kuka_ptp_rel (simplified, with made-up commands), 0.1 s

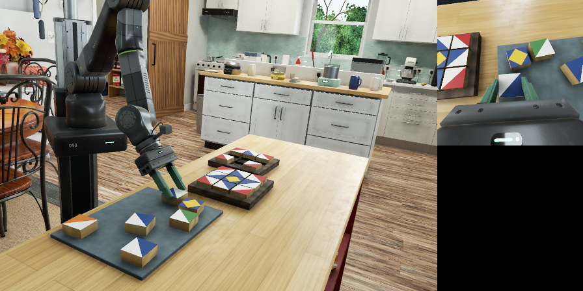R joints -10 57 100 -37 -21 -159, 658 96 40, 59 32 -75, 48 -88 0, 49. Torso joints 484. Base. Camera 1415 -279 422, -80 53 -28, 53 84 8

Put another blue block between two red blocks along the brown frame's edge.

PTP_REL {A1 0.08, A2 -1.53, A3 0.81, A4 -3.66, A5 0.22, A6 2.60}
GRIP(37.8)
